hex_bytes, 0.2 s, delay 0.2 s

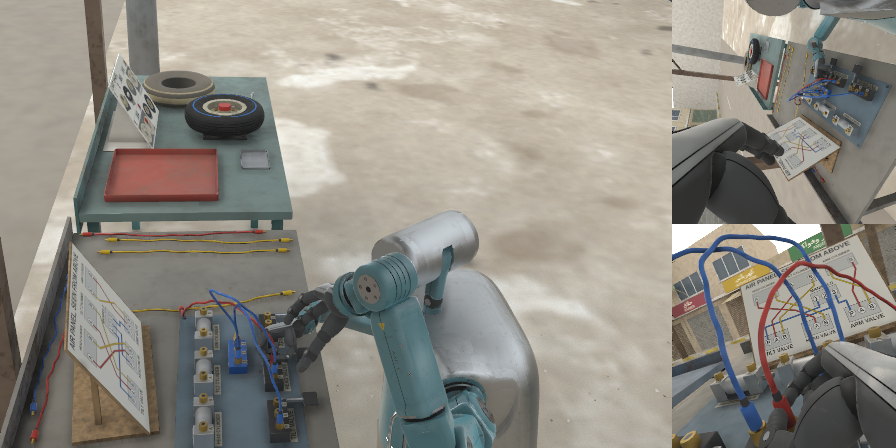R -74 1255 1513, -9 40 -91, -99 -15 3, 1, tips 21 36 105, 18 58 108, 7 46 63. L -7 762 971, -57 81 -13, 14 -6 -99, 96, tips 15 12 123, 21 -106 124, 4 -106 125. Base. Camera 2153, 3 49 87, 100 -7 0

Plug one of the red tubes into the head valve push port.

85A80D7E47FC7FE7EEFFF80B75884F7E68B285B800800800800800800800800800000800800800800800800800800800800800800
